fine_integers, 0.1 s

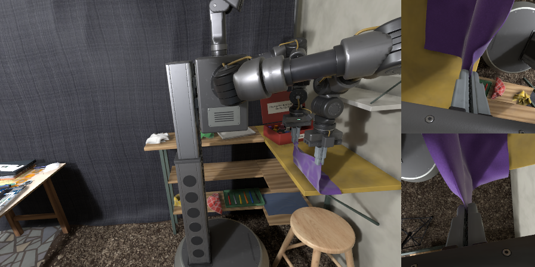R 387 -212 142, 0 0 -100, 100 2 0, 3. L 382 -1 141, 0 0 -100, -100 -3 0, 2. Base. Camera -5 -902 548, -5 93 -36, 100 2 -8
38734,-21211,14156,21952,22448,-59,252,38191,-122,14140,-22517,21901,53,195,0,0,0

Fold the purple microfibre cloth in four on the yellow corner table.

37428,-21239,12602,21948,22460,-65,207,36844,-130,12569,-22509,21912,72,309,17,0,-4
